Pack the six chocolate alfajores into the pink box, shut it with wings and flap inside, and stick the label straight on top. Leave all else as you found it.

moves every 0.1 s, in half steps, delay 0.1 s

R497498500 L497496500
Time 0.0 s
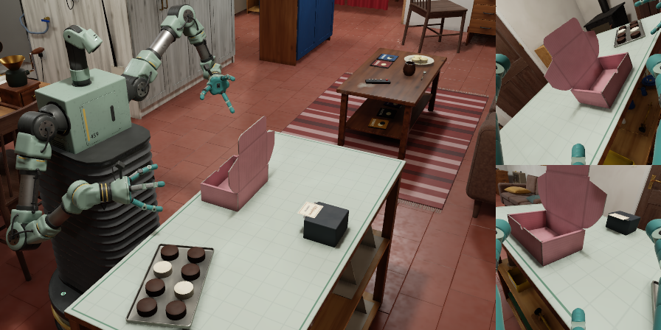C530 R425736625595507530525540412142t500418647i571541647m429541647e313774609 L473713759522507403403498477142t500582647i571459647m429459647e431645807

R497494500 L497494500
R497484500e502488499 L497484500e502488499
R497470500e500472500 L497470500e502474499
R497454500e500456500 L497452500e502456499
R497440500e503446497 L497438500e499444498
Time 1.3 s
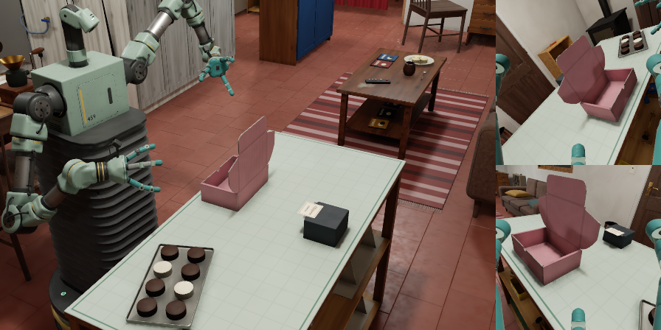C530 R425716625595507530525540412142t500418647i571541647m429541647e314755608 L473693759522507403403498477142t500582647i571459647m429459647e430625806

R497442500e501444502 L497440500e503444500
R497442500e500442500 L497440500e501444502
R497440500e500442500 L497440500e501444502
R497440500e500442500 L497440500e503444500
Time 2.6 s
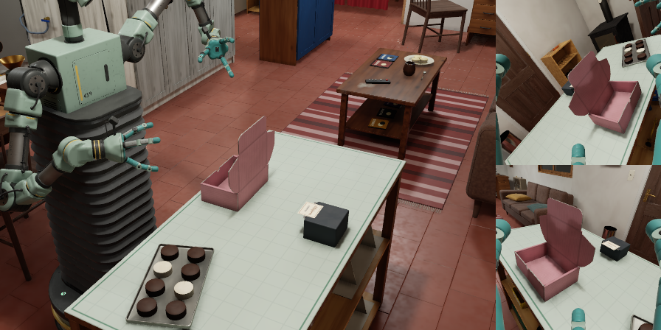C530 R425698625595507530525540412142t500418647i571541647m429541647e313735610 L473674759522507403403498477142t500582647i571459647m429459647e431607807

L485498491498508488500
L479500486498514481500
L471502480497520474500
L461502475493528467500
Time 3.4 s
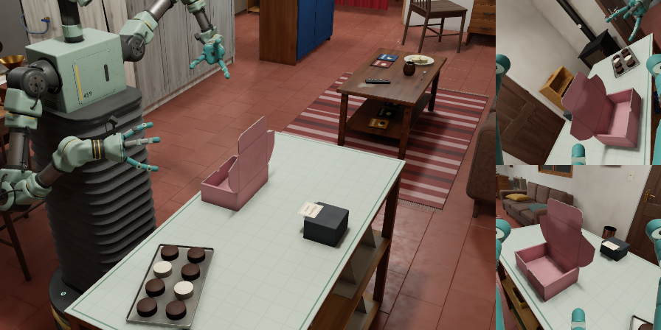C530 R425698625595507530525540412142t500418647i571541647m429541647e313735610 L464676753501498400403526499142t500582647i571459647m429459647e430614813

L432516460479550417500
L430520462473552406500
L431526463465556397500
L434534463460558388500
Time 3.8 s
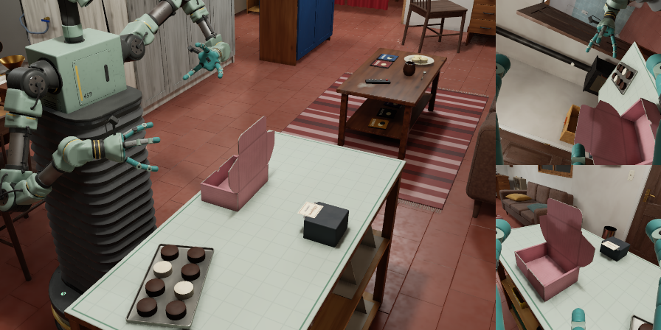C530 R425698625595507530525540412142t500418647i571541647m429541647e313735609 L453678747472492404427566517142t500582647i571459647m429459647e430625819

L443542461454560380500
L456550461448560372500
L469556458441562367500
L488560453434564363500
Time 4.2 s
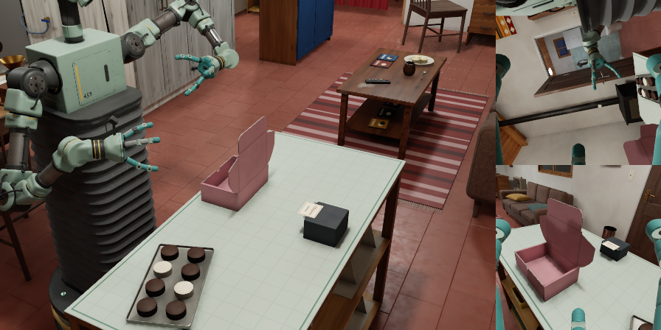C530 R425698625595507530525540412142t500418647i571541647m429541647e313735609 L443687741436502423496600505142t500582647i571459647m429459647e436644821

L508562447431566358500
L532558438427568356500
L554552427424570353500e566588448
L576540412423572351500e575574434
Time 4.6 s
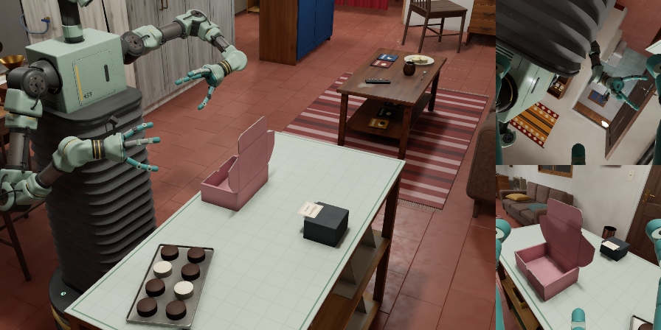C530 R425698625595507530525540412142t500418647i571541647m429541647e313735609 L446697732424532443559569459142t500582647i571459647m429459647e445659816

L596522396423576349500
L610502382427578350500
L610488382442576359500
L593486401471562382500
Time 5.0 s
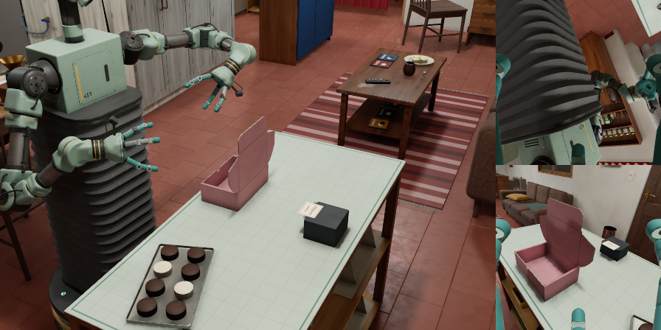C530 R425698625595507530525540412142t500418647i571541647m429541647e313735610 L460702719439562452562501422142t500582647i571459647m429459647e454666807

L572490431500538405500e555492425
L556496457522516423500e543476439
L551494477530496432500
L550490488532484438500
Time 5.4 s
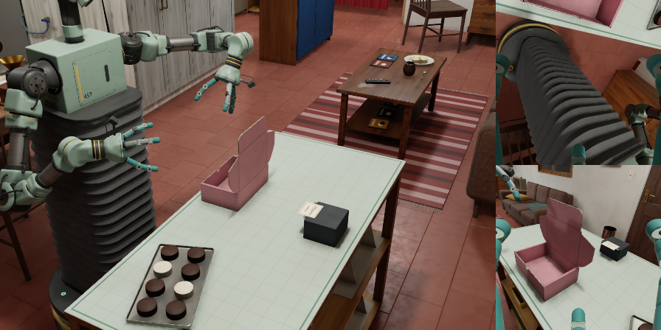C530 R425698625595507530525540412142t500418647i571541647m429541647e313735610 L473702708468587462536474410142t500582647i571459647m429459647e464667794

L550484495530472445500
L550478501525464449500e517466473
L547472503519460451500e514464476
L543466506513460453500e510466481
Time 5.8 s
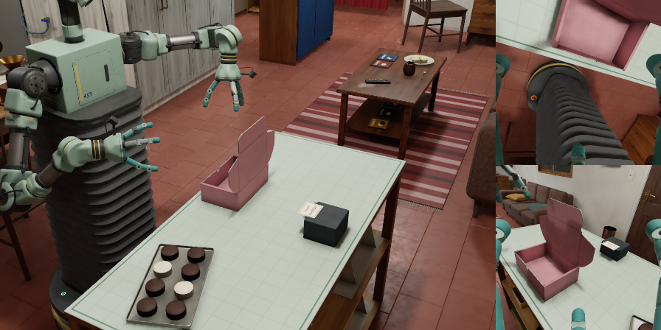C530 R425698625595507530525540412142t500418647i571541647m429541647e313735610 L482700707500597474541476412142t500582647i571459647m429459647e467662789

L538464505509462457500e509472482
L534462503504466461500e507474487
L528462503502470465500e507476487
L524464501499474470500e506478488
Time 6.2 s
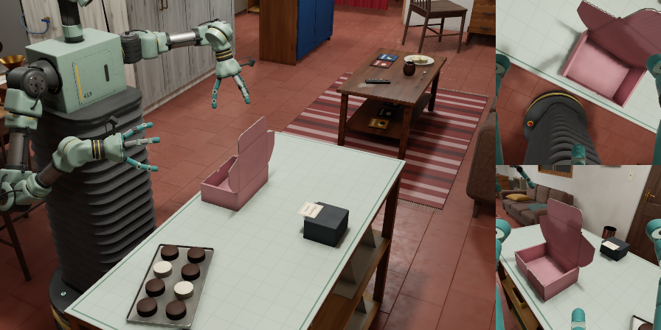C530 R425698625595507530525540412142t500418647i571541647m429541647e313735610 L489695708527595481552470420142t500582647i571459647m429459647e468657787

L518468500497480474500e504482492
L514472501496484480500
L508478501497488484500
hold
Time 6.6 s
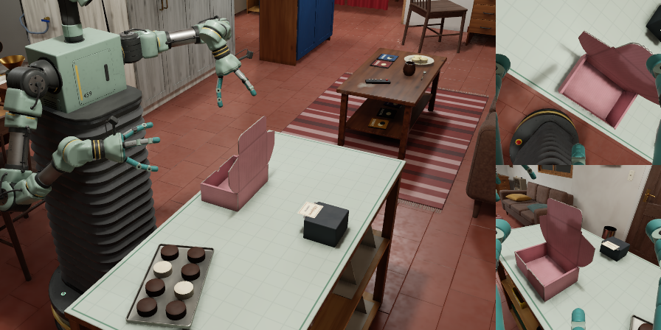C530 R425698625595507530525540412142t500418647i571541647m429541647e312735610 L493690708541590484556461427142t500582647i571459647m429459647e469654786

hold
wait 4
L497496500
L496494501
hold
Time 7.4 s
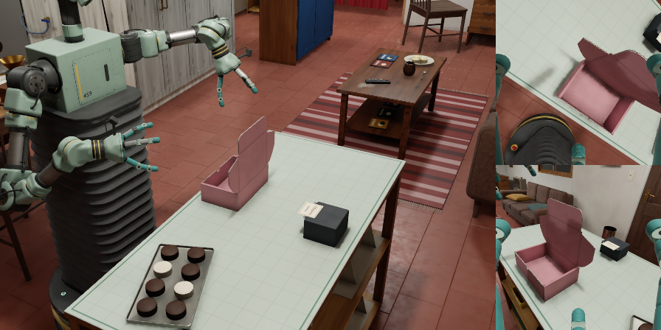C530 R425698625595507530525540412142t500418647i571541647m429541647e312735610 L494689708544588485557459428142t500582647i571459647m429459647e469653786

L496494501
hold
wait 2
B500500501
B502500508
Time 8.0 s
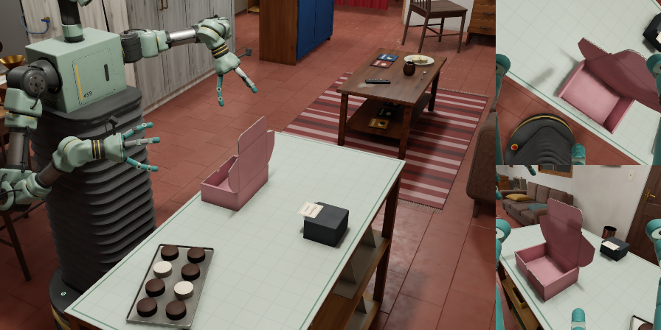C530 R425698625595507530525540412142t500418647i571541647m429541647e312735610 L493689709544588485557459428142t500582647i571459647m429459647e469653786

B506501521
B510501534
B513501545
B515502556
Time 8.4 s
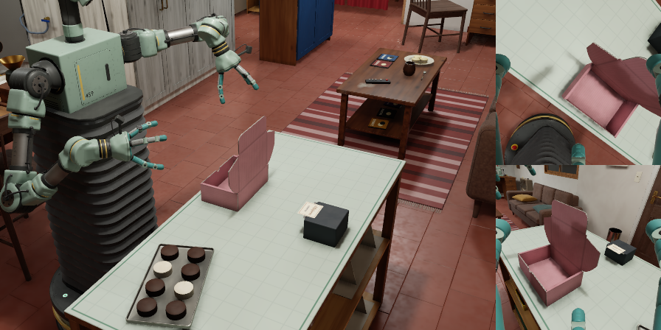C530 R433697630593507537531540414142t500418647i571541647m429541647e325735605 L495688718545588488562459433142t500582647i571459647m429459647e464653794

B517503565
B519503571
B521502575
B521503577
